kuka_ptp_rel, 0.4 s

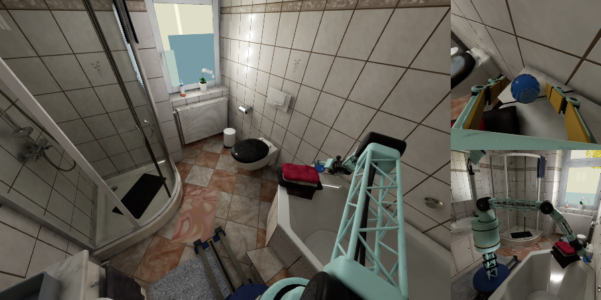R joints 45 86 59 103 21 74, 933 -746 75, 68 -18 -71, -48 -84 -24, 112. Torso joints 219. Base. Camera 64 203 1082, 75 -6 -65, -8 -100 0

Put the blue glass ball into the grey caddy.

PTP_REL {A1 -0.49, A2 2.76, A3 -3.74, A4 -1.95, A5 -0.52, A6 2.51}
